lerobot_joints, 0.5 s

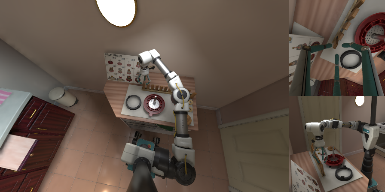R joints 107 -7 -93 41 -78 96 42, 621 168 165, -1 1 -100, -99 -11 1, 41, tips 0 -27 199, 23 14 200, -23 14 200. Torso joints 300. Base. Camera 106 16 945, 43 12 -90, 28 -96 0
{"j1.pos": 107.2, "j2.pos": -7.2, "j3.pos": -93.0, "j4.pos": 41.3, "j5.pos": -77.8, "j6.pos": 96.4, "j7.pos": 42.4, "grip.pos": 23, "thumb_x.pos": 0.0, "thumb_y.pos": -26.7, "thumb_z.pos": 199.4, "index_x.pos": 23.3, "index_y.pos": 13.6, "index_z.pos": 199.6, "middle_x.pos": -23.4, "middle_y.pos": 13.7, "middle_z.pos": 199.8, "t1.pos": 300.2, "forward.pos": 0.0, "left.pos": 0.0, "turn_left.pos": 0.0}

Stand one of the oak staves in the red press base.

{"j1.pos": 106.5, "j2.pos": -7.3, "j3.pos": -93.4, "j4.pos": 41.4, "j5.pos": -78.3, "j6.pos": 95.5, "j7.pos": 42.4, "grip.pos": 23, "thumb_x.pos": 0.0, "thumb_y.pos": -26.8, "thumb_z.pos": 199.4, "index_x.pos": 23.2, "index_y.pos": 13.9, "index_z.pos": 199.5, "middle_x.pos": -23.6, "middle_y.pos": 13.6, "middle_z.pos": 199.7, "t1.pos": 300.2, "forward.pos": 0.0, "left.pos": -0.2, "turn_left.pos": 0.0}
